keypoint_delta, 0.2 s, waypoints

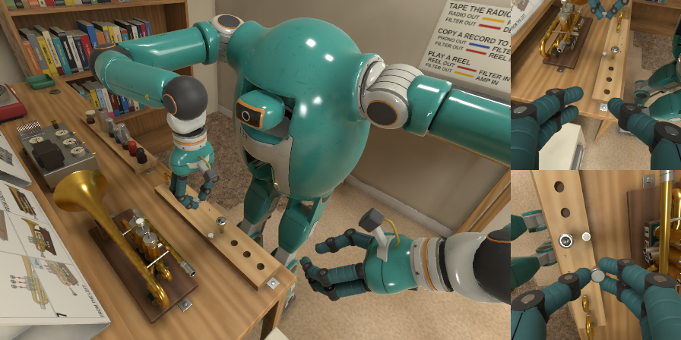R -104 435 427, 0 100 0, -77 0 -64, 7, tips 0 -13 144, 12 11 146, -12 11 146. L 123 380 250, -63 64 44, 56 -1 83, 28, tips 0 21 146, 12 -21 147, -12 -26 147. Base. Camera 1397, 4 63 77, 100 -6 0

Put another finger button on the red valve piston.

R480490480493500498507500502t500508497i500494497m500493497 L500499500502501504497500496t500500500i500500500m500499501 B500500500
